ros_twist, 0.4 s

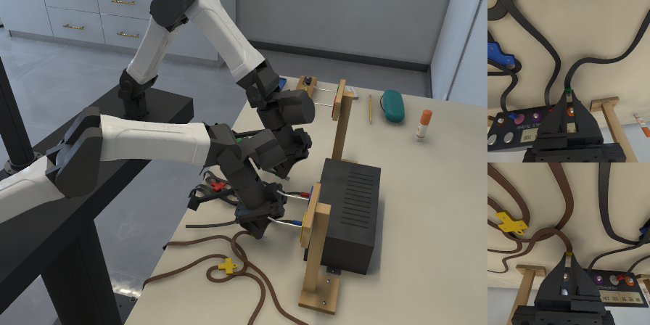R 517 74 27, 47 11 -88, -20 98 2, 10. L 501 273 37, 42 10 -90, -10 99 6, 10. Camera 751 -552 761, -31 71 -63, 91 41 2

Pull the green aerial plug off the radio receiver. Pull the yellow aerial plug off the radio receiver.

right_twist: {linear: {x: 0.056, y: 0.001, z: -0.018}, angular: {x: 0.17, y: -0.21, z: -0.10}}
right_gripper: {position: 0.000}
left_twist: {linear: {x: 0.005, y: 0.004, z: -0.029}, angular: {x: 0.00, y: -0.20, z: 0.04}}
left_gripper: {position: 0.000}
